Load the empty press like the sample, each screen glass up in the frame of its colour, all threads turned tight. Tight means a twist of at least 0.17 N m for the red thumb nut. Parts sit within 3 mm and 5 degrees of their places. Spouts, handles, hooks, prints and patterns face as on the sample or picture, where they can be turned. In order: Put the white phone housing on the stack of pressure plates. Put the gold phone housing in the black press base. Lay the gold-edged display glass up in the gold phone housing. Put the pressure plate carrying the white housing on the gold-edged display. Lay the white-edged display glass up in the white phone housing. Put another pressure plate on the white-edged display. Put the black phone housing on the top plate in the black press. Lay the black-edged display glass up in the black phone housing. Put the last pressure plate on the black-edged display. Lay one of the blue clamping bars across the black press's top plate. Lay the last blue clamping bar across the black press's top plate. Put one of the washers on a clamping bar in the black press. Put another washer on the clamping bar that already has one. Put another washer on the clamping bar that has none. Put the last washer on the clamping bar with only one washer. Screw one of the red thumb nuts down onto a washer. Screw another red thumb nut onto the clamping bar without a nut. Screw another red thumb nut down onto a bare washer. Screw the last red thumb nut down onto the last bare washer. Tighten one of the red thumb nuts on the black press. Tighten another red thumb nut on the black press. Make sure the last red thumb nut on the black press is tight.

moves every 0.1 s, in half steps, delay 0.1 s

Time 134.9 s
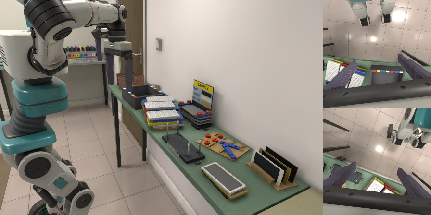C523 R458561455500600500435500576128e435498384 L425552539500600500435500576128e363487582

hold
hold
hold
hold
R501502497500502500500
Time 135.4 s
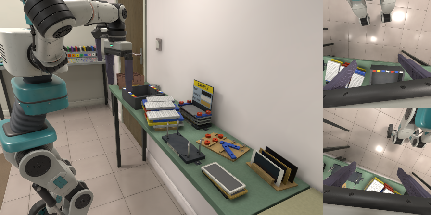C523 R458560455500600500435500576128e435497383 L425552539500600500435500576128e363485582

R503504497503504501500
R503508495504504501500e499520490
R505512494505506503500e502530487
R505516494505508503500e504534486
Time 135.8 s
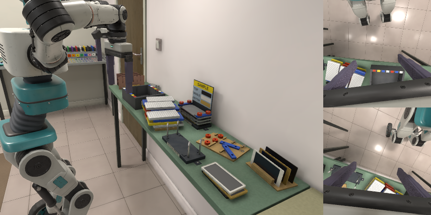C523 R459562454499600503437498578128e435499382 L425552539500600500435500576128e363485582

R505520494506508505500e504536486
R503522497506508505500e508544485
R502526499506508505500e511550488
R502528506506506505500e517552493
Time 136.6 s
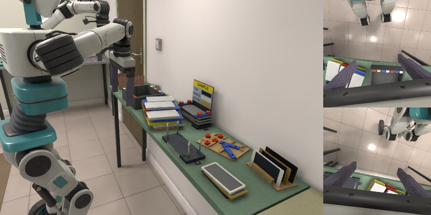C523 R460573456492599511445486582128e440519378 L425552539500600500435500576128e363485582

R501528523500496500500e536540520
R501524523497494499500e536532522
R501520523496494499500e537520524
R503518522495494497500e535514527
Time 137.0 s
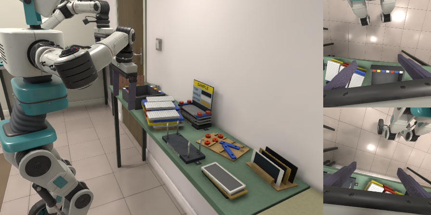C523 R460578461492599511442487580128e447528382 L425552539500600500435500576128e363485582

R504516520494492495500
R505512515494492494500
R506508513494494494500
R507506510494496494500e522500523
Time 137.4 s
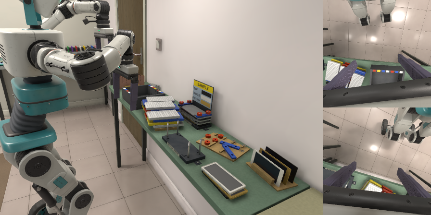C523 R461582465495600505437493577128e454530388 L425552539500600500435500576128e363486582

R507506508494496494500e518490517 Le500496500
R506504506494496495500e511490515
R508500504496498495500e508492512
R504500501497500497500e504496507
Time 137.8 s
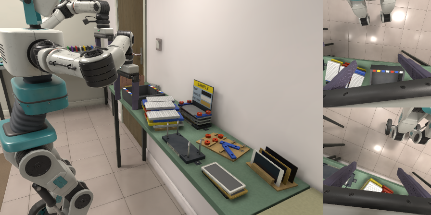C523 R463583467499600501435499576128e458529392 L425552539500600500435500576128e363485582

Re503500503
R500500500
hold
hold
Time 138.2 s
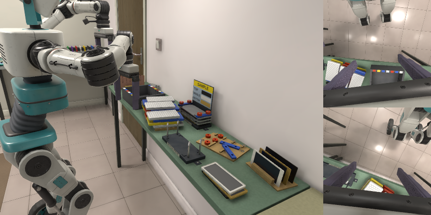C523 R463583467500600500435500576128e459529393 L425552539500600500435500576128e363485582

L512526526
L524554551
L534576569
L538582576
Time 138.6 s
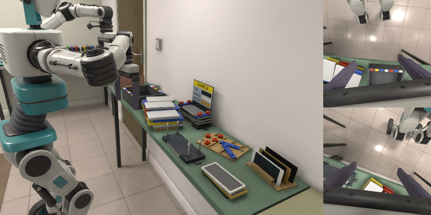C523 R463583467500600500435500576128e459529393 L428560546500600500435500576128e364489584

L536576570
L528562558e509534514
L516536533
L505510511
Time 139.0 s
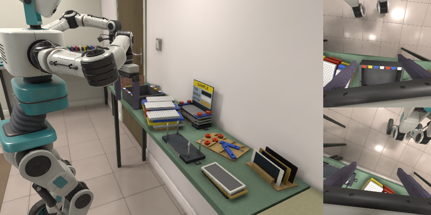C523 R463583467500600500435500576128e459529393 L435575560499600500435500576128e367499589

hold
hold
hold
B499500494
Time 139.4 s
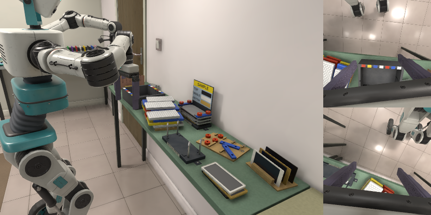C523 R463583467500600500435500576128e459529393 L435575560500600500435500576128e367500590

B498500484
B496500473
L501500497 B494500462
R499500498 L501500497 B493500452
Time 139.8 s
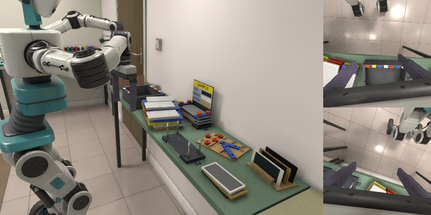C523 R461583459500600500440500580128e454529387 L439575554500600500439500580128e371500588

B492501444
B491501437
L500500500 B490501430
R499500498 B489500426
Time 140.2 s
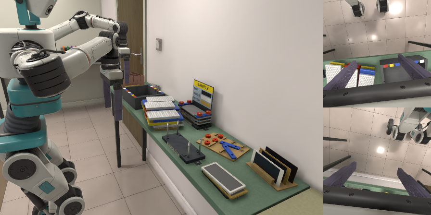C523 R452583438500600500455500589128e434529370 L448575535500600500454500589128e386500582

B488500423
L499500498 B488501422
B489501422
B489501425
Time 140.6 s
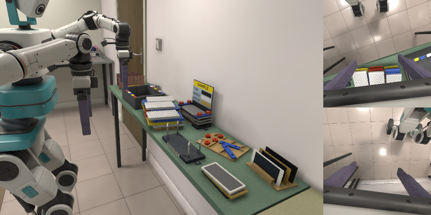C523 R435583413500600500477500597128e402529351 L453575508500600500477500597128e404500568

B490501429
B490501434
B491500441
L501500502 B493500449
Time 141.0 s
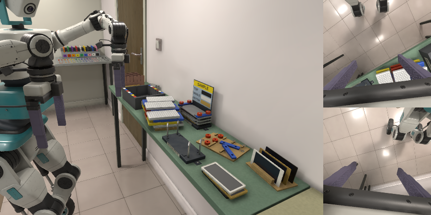C523 R415583394500600500498500600128e368529340 L453575484500600500498500600128e418500552

B494500458
R503500501 B495500468
L501500502 B497500480
L501500502 B499500491
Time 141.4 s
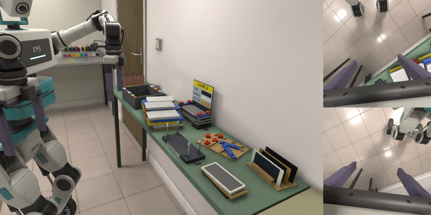C523 R402583386500600500510500600128e347529338 L451575470500600500509500600128e424500541

R503500501 B504500495
L501500502 B513500492
B524500484
B534500476
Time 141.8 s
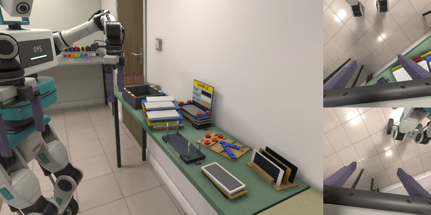C523 R403582384500600500512500599128e346529337 L454575468500600500512500599128e428500539

R502502499 B543499469
B551498464
L501502497 B557498460
B562498456
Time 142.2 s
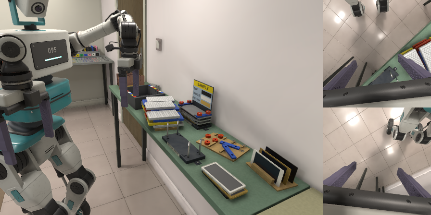C523 R414583375500600500522500598128e351529334 L472575453500600500521500598128e450500528

B565497454
R499500498 B567497453
L499500498 B566497453
B564497454
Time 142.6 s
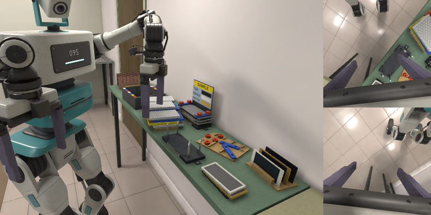C523 R427583360500600500535500594128e359529329 L496575429500600500535500594128e484500507

B561497457
B556498461
B548498465
B540499471
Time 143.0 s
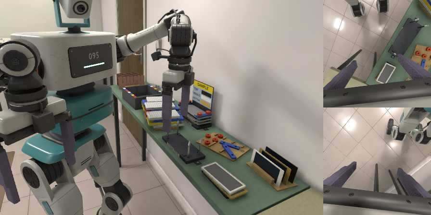C523 R437583345500600500547500588128e366529322 L514575405500600500547500589128e513500482

B531499478
B521500485
R501500502 L501498502 B510500492
L499498504
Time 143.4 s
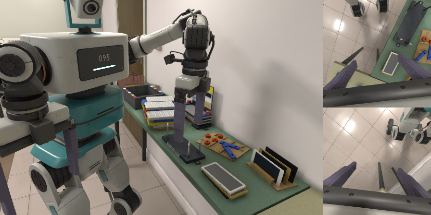C523 R441583337500600501552500585128e369529319 L521575392500600500552500585128e528500467

hold
hold
hold
hold
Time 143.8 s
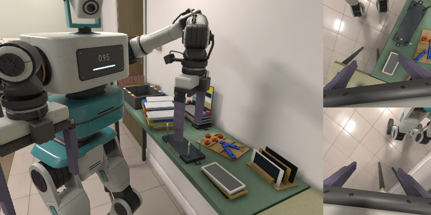C523 R441583338500600500552500585128e369529319 L521575393500600500552500585128e528500467

hold
L530514501500514500484
L562530504500530500460
L586544507500540500500
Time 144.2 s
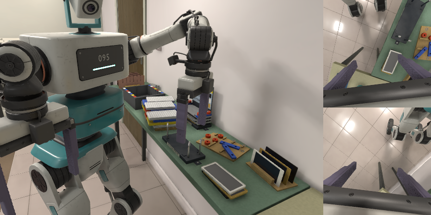C523 R441583337500600500552500585128e369529319 L526577393500600500558500581128e529501467

L599548507500546500460
L603552508500548500460e515546500
L597556508499546498476e511542495
L564564503499530498500e508544493
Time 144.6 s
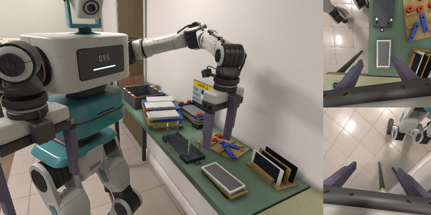C523 R441583337500600500552500585128e369529319 L547588395499600500582501557088e533511468

L530572501499514498500e506540494
L508562500e503528497
L502542499
L499522498
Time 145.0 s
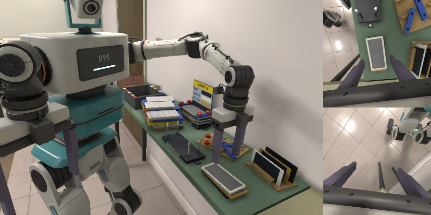C523 R441583337500600500552500585128e369529319 L553602395500600500587500549078e534520467

hold
hold
hold
hold
L500508500
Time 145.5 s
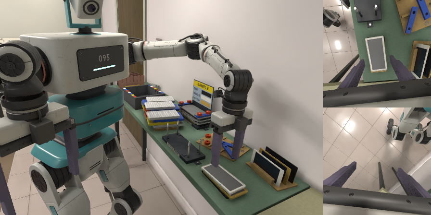C523 R441583337500600500552500585128e369529319 L553603395500600500587500549078e535521467

L498520501
L498536501
L498546501
L500550500
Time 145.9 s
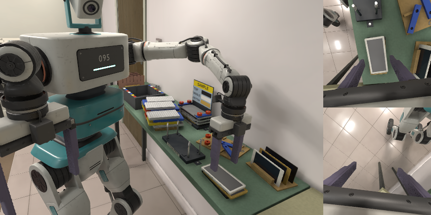C523 R441583337500600500552500585128e369529319 L553609395500600500587500549078e535523466

L500548500
L500538500
L500526500
L500514500
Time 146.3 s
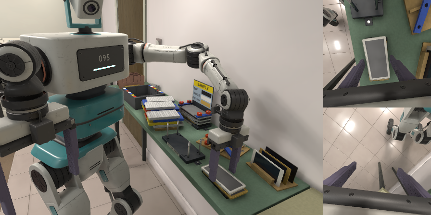C523 R441583337500600500552500585128e369529319 L552618395500600500587500549078e535529465

L500506500
hold
hold
L503500501500500500488
hold
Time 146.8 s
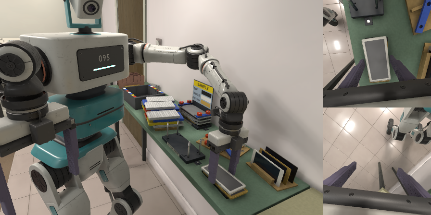C523 R441583337500600500552500585128e369529319 L552620395500600500587500549078e535530465

L500500500
hold
hold
hold
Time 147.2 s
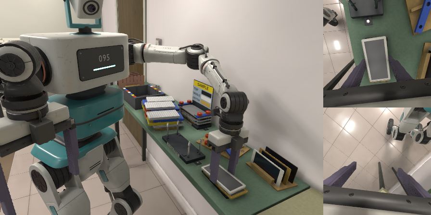C523 R441583337500600500552500585128e369529319 L553619395500600500587500549069e535530465

L500482500500500500496e499482498
L500460500
L499432498
L500416500
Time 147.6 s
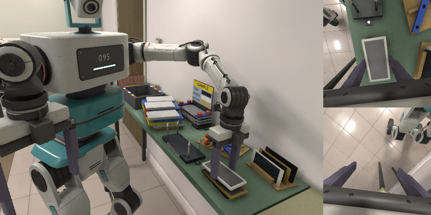C523 R441583337500600500552500585128e369529319 L552614395500600500587500549069e535527465

L501406502
L498410507e496452516
L495428531500502500500e504456532
L493450559500504500500e511464562
